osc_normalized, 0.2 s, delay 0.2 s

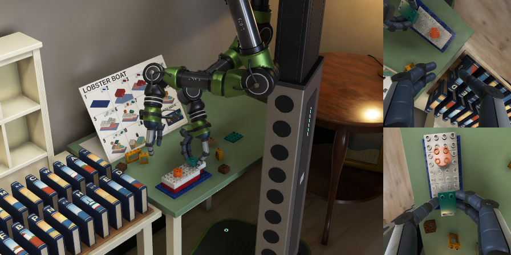R 178 165 815, 9 19 -98, 95 -32 2, 27, tips 0 -22 145, 12 22 146, -12 23 146. L 259 307 927, 0 0 -100, -26 97 0, 42, tips 0 30 146, 12 -29 147, -12 -29 147. Base. Camera -534 1718 1967, 36 -78 -51, -91 -42 1

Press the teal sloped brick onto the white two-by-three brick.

[-0.020, 0.000, -0.027, 0.017, -0.036, -0.028, 0.83, 0.000, 0.115, -0.059, 0.000, -0.079, -0.039, 0.000, -0.079, -0.039, 0.000, 0.000, 0.000, 0.000, 0.000, 0.000, 0.33, 0.000, 0.000, 0.000, 0.000, 0.000, 0.000, 0.000, 0.000, 0.000, 0.000, 0.000, 0.000]
